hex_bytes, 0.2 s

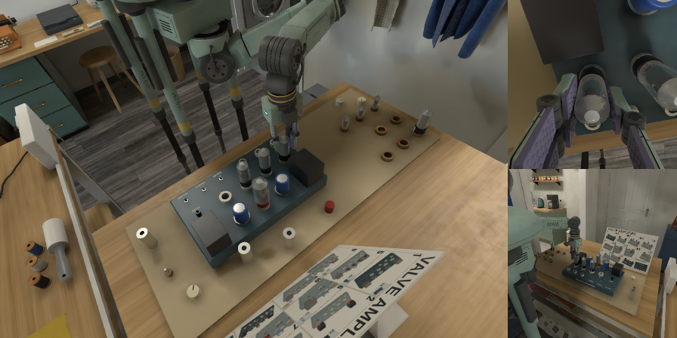R 21 521 505, 0 100 0, -92 0 -40, 29. Base. Camera 655, -9 77 63, 99 12 0

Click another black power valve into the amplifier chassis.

800800800800800800AC7800800800
